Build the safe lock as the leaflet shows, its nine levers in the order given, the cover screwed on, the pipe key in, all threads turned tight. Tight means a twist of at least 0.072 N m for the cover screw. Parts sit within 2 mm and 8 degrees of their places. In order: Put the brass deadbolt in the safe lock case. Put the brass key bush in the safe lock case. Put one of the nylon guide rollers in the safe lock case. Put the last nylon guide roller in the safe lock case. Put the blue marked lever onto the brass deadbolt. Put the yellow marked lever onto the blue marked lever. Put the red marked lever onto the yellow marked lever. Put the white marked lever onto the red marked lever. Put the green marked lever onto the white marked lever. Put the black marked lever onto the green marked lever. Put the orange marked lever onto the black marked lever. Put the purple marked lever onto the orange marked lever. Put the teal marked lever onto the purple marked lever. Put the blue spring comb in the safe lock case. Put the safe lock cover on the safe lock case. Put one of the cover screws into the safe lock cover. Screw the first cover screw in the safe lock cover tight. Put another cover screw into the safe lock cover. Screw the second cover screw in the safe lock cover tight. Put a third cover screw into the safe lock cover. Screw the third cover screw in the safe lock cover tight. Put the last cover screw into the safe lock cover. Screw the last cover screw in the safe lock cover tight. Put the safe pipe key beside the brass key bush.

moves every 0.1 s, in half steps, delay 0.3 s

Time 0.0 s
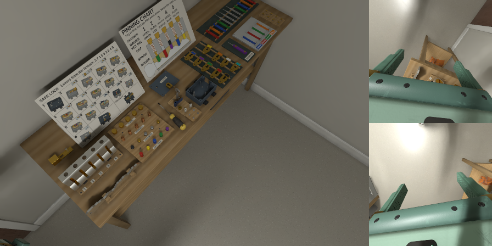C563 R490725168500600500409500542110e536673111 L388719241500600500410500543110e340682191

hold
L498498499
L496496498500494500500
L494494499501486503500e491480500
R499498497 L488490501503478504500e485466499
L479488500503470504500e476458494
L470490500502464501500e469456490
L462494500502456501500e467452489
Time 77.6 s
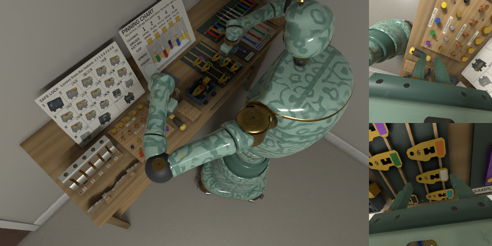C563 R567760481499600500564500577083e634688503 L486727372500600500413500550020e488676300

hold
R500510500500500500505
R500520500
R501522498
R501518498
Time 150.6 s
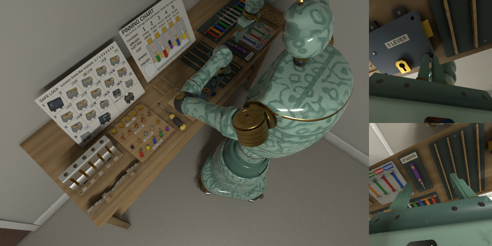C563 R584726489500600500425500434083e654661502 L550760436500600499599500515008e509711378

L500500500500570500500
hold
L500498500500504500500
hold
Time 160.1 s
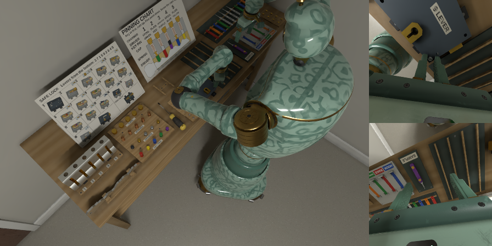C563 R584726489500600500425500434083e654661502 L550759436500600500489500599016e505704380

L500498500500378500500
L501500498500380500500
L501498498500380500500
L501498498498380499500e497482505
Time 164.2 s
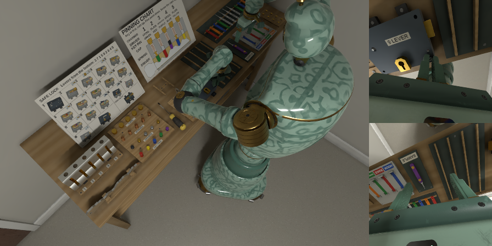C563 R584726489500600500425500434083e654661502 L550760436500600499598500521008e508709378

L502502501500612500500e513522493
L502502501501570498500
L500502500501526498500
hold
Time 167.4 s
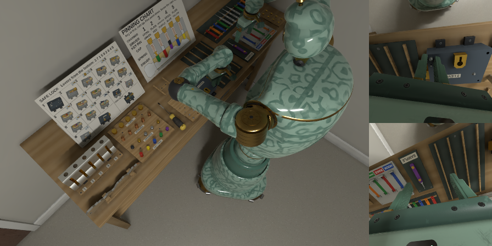C563 R584726489500600500425500434083e654661502 L550760436500600500421500439016e503694383

hold
L500500500
hold
L500500500500500500485
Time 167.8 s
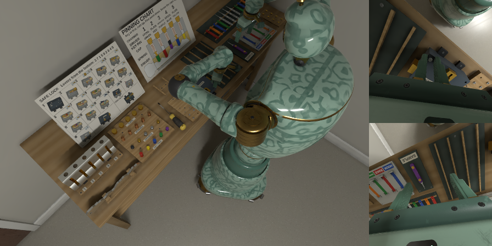C563 R584726489500600500425500434083e654661502 L550760436500600500474500404016e503690384

L500498500
hold
hold
L500498500500508500500
L500498500501550498500
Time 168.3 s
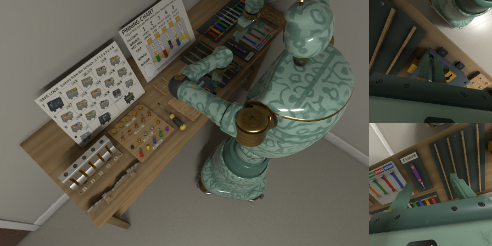C563 R584726489500600500425500434083e654661502 L550760436500600500474500403008e503690384

L500500500501594498500
L500500500500616500500
L500500500500618500500e504526493
L500500500500620500500
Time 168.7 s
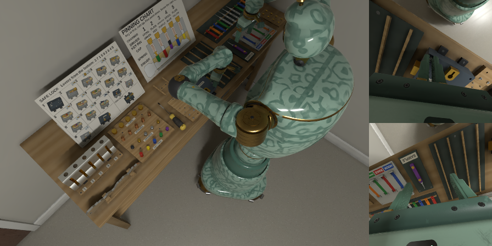C563 R584726489500600500425500434083e654661502 L550760436501600500451500413008e502691383

L502500501502622501500
L502500501502622501500
L502500501500622500500e504524493
L502500501500620500500
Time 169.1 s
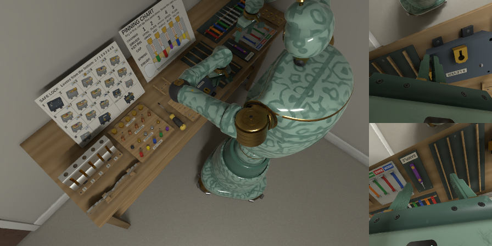C563 R584726489500600500425500434083e654661502 L550760436501600499402501482008e503695382

L502500501501620498500
L502500501501620498500
L502500501503620499500
L502500501502620501500e508524493
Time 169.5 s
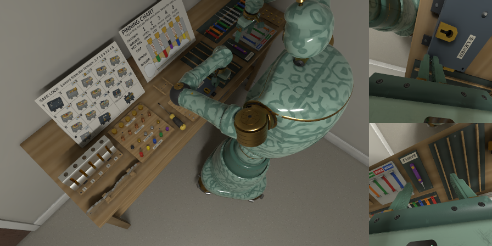C563 R584726489500600500425500434083e654661502 L550760436500600499424501565008e504700381

L502500501502620501500
L502500501500620500500
L503500499500620500500
L503500499501620498500e511522492
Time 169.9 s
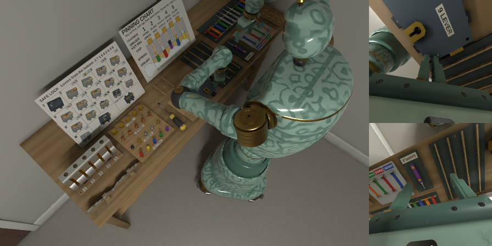C563 R584726489500600500425500434083e654661502 L550760436500600499502501600008e505703380

L503500499501622498500
L503500499501620498500
L503500499500620500500e509522496
L503500499500620500500
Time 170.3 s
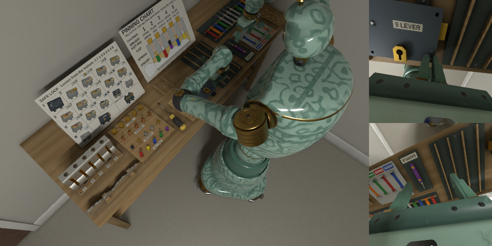C563 R584726489500600500425500434083e654661502 L550760436500600499579500561008e507707379

L501500498501620498500
L501500498501620498500
L500500500500612500500e513520493
L500500500500570500500
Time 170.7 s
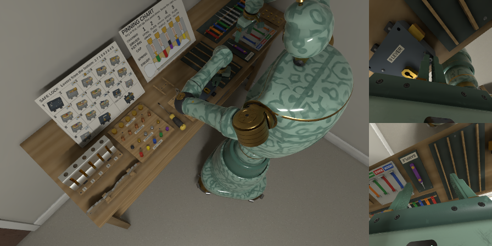C563 R584726489500600500425500434083e654661502 L550760436500600499599500488008e509711378

L500500500500526500500
hold
hold
L500498500500500500510
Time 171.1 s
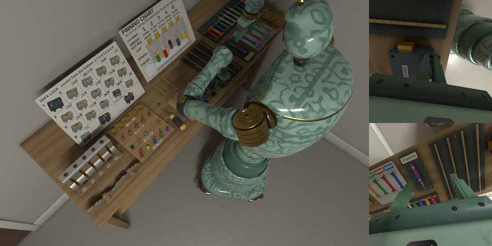C563 R584726489500600500425500434083e654661502 L550760436500600499564499423008e511715377

L500496500500492500508
L499496502500450500500
L500498500500406500500
L501500498500386500500
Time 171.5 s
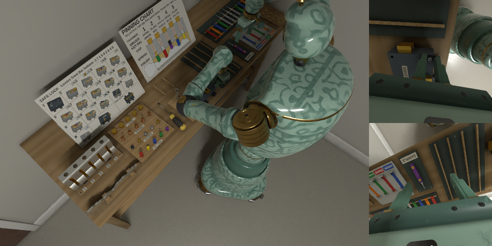C563 R584726489500600500425500434083e654661502 L550760436500600499564499423016e511715377

L501498498500380500500e492486502
L501498498500380500500
L500498500500380500500
L500500500500378500500
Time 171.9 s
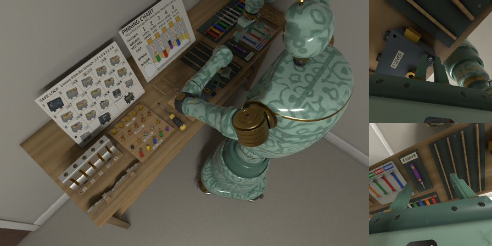C563 R584726489500600500425500434083e654661502 L550760436501600499598499480016e509711378

L500500500500380500500e493484505
L501500498500380500500
L500498500500380500500
L500498500500380500500e494482506
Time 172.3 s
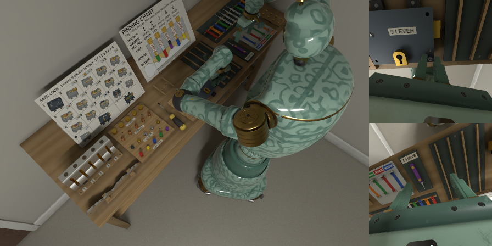C563 R584726489500600500425500434083e654661502 L550760436501600500577500564016e507707378

L500498500498380499500
L501500498498380499500
L501498498500380500500
L503498499500380500500e495484504
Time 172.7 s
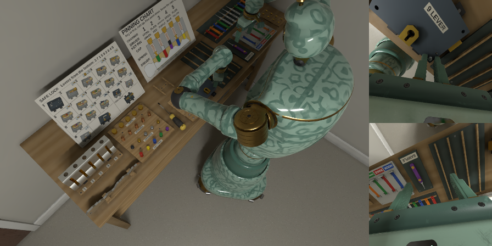C563 R584726489500600500425500434083e654661502 L550760436500600500499500600016e505704379

L500498500498380499500
L501500498498380499500
L501498498500380500500
L501498498500380500500e495484504
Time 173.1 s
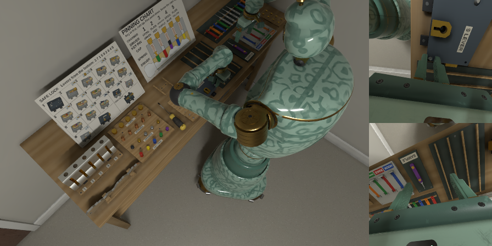C563 R584726489500600500425500434083e654661502 L550760436500600500422500562016e504699381

L500498500500380500500
L500500500500380500500
L500500500500380500500
L501502498500380500500
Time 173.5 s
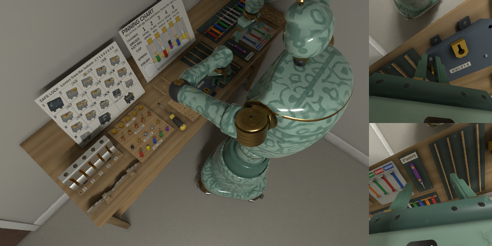C563 R584726489500600500425500434083e654661502 L550759436500600500402500479016e503695382

L500502500501388498500e499488502
L500500500501428498500
hold
hold
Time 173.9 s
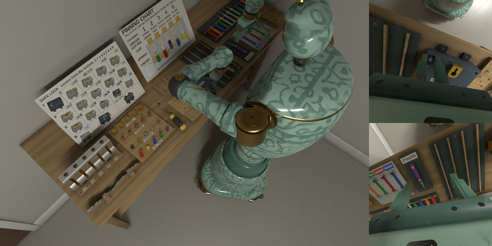C563 R584726489500600500425500434083e654661502 L550760436500600500454500411016e503690384

hold
L501500498500500500485
hold
L500500500
hold
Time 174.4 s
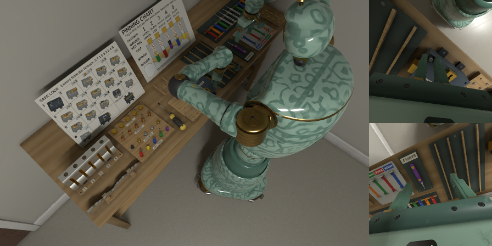C563 R584726489500600500425500434083e654660502 L550760436501600500474500403016e502689384

L500500500500528500500
L500500500500574500500
L500500500500608500500
L500500500500620500500
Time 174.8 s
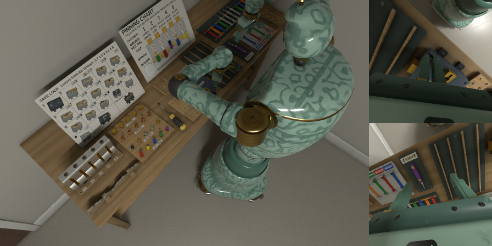C563 R584726489500600500425500434083e654660502 L550760436501600500474500403008e502690384

L500500500500620500500e504526493
L500500500502618501500
L500500500502620501500
L502500501500620500500
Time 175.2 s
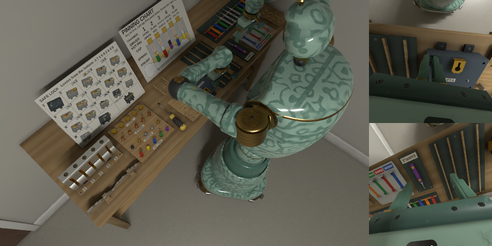C563 R584726489500600500425500434083e654660502 L550760436501600499419500442008e503692383

L502500501500620500500e507524495
L502500501502620501500
L502500501502620501500
L502500501500620500500
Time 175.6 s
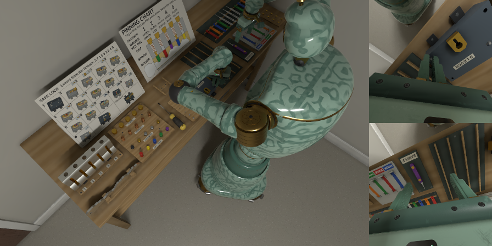C563 R584726489500600500425500434083e654660502 L550760436501600499403501525008e503697381

L503500499500622500500e506524494
L503500499501620498500
L503500499501618498500
L503500499501620498500
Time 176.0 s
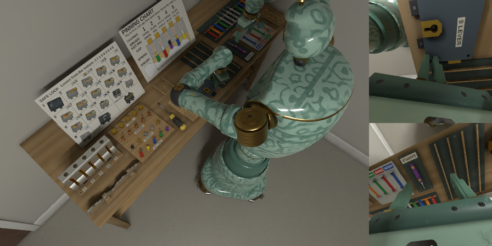C563 R584726489500600500425500434083e654660502 L550760436500600499459501591008e504701380

L503500499500622500500e510522494
L503500499500620500500
L503500499500620500500
L503500499501620498500
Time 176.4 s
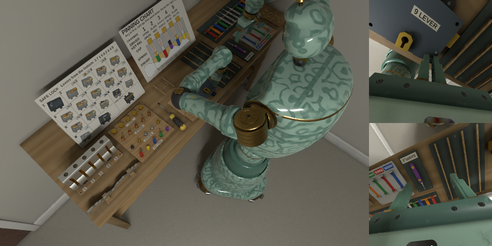C563 R584726489500600500425500434083e654661502 L550760436500600499544500590008e506705379

L501500498501622498500e511522492
L501500498500620500500
L501502498500594500500
L501502498500546500500
